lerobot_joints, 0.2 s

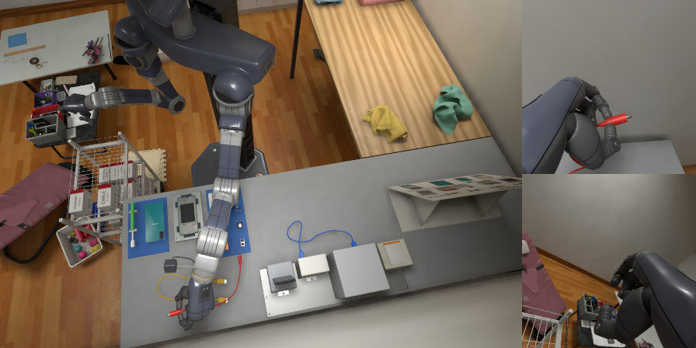R joints 71 -3 -63 133 -49 -79 36, 378 -401 188, 25 -44 -86, 42 -75 50, 17, tips 17 25 106, 17 69 108, 7 43 74, -10 40 66, -21 39 60. L joints 25 60 6 71 10 -79 41, 677 440 296, 56 -39 -73, -58 -82 0, 2, tips 17 -34 106, 19 -56 108, 6 -45 63, -10 -43 56, -22 -42 51. Torso joints 574. Base. Camera 536 624 1157, -34 -24 -91, -55 83 -1
{"right_j1.pos": 71.2, "right_j2.pos": -2.7, "right_j3.pos": -62.6, "right_j4.pos": 133.1, "right_j5.pos": -48.9, "right_j6.pos": -79.1, "right_j7.pos": 35.7, "right_grip.pos": 17, "right_thumb_x.pos": 17.2, "right_thumb_y.pos": 24.7, "right_thumb_z.pos": 106.2, "right_index_x.pos": 16.9, "right_index_y.pos": 69.5, "right_index_z.pos": 107.7, "right_middle_x.pos": 6.6, "right_middle_y.pos": 43.4, "right_middle_z.pos": 73.8, "right_ring_x.pos": -9.7, "right_ring_y.pos": 40.1, "right_ring_z.pos": 65.9, "right_little_x.pos": -21.0, "right_little_y.pos": 39.3, "right_little_z.pos": 59.7, "left_j1.pos": 25.4, "left_j2.pos": 60.0, "left_j3.pos": 6.0, "left_j4.pos": 71.1, "left_j5.pos": 9.9, "left_j6.pos": -78.6, "left_j7.pos": 41.4, "left_grip.pos": 2, "left_thumb_x.pos": 17.4, "left_thumb_y.pos": -34.2, "left_thumb_z.pos": 106.3, "left_index_x.pos": 19.4, "left_index_y.pos": -56.0, "left_index_z.pos": 108.2, "left_middle_x.pos": 6.5, "left_middle_y.pos": -45.3, "left_middle_z.pos": 62.7, "left_ring_x.pos": -10.0, "left_ring_y.pos": -42.6, "left_ring_z.pos": 55.8, "left_little_x.pos": -21.9, "left_little_y.pos": -41.8, "left_little_z.pos": 50.8, "t1.pos": 574.1, "forward.pos": 0.0, "left.pos": 0.0, "turn_left.pos": 0.0}

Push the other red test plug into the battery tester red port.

{"right_j1.pos": 71.2, "right_j2.pos": -2.7, "right_j3.pos": -62.6, "right_j4.pos": 133.1, "right_j5.pos": -48.8, "right_j6.pos": -79.2, "right_j7.pos": 35.7, "right_grip.pos": 18, "right_thumb_x.pos": 17.1, "right_thumb_y.pos": 24.6, "right_thumb_z.pos": 106.8, "right_index_x.pos": 16.8, "right_index_y.pos": 69.4, "right_index_z.pos": 107.7, "right_middle_x.pos": 6.6, "right_middle_y.pos": 43.7, "right_middle_z.pos": 73.6, "right_ring_x.pos": -9.9, "right_ring_y.pos": 40.2, "right_ring_z.pos": 65.4, "right_little_x.pos": -20.7, "right_little_y.pos": 39.3, "right_little_z.pos": 59.8, "left_j1.pos": 26.3, "left_j2.pos": 61.8, "left_j3.pos": 7.0, "left_j4.pos": 71.3, "left_j5.pos": 11.0, "left_j6.pos": -80.6, "left_j7.pos": 41.1, "left_grip.pos": 0, "left_thumb_x.pos": 18.5, "left_thumb_y.pos": -41.5, "left_thumb_z.pos": 103.1, "left_index_x.pos": 20.4, "left_index_y.pos": -47.9, "left_index_z.pos": 103.8, "left_middle_x.pos": 6.5, "left_middle_y.pos": -44.6, "left_middle_z.pos": 62.5, "left_ring_x.pos": -10.0, "left_ring_y.pos": -42.3, "left_ring_z.pos": 56.1, "left_little_x.pos": -21.5, "left_little_y.pos": -41.8, "left_little_z.pos": 50.7, "t1.pos": 574.1, "forward.pos": -0.1, "left.pos": -0.1, "turn_left.pos": 0.0}
